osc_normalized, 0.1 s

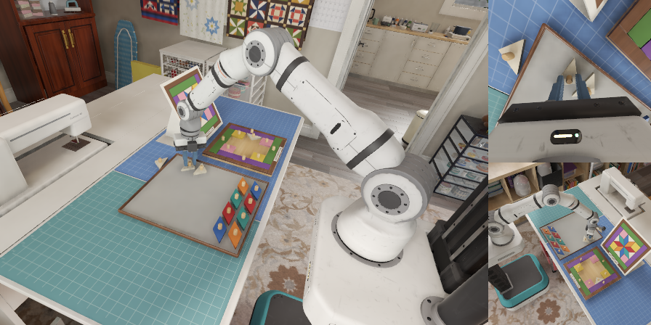R 650 -247 34, 0 0 -100, -76 -64 0, 23. Base. Camera 270 488 662, 18 -78 -59, -94 -31 12

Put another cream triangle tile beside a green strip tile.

[0.000, 0.000, 0.000, 0.000, 0.000, 0.000, 1.00, 0.000, 0.000, 0.000]
